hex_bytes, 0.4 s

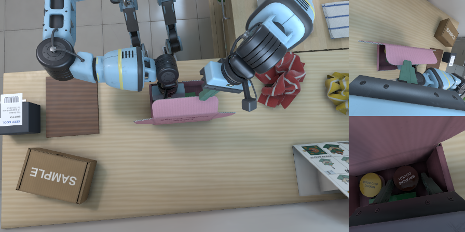R -2 842 124, 5 87 -49, -100 0 -9, 74. L 92 592 129, -40 88 -25, -91 -41 2, 0. Base. Camera 860, 2 99 12, 100 -2 0

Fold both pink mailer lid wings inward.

80080080080080080053A6A876495B7F09D58CEFFA800800800
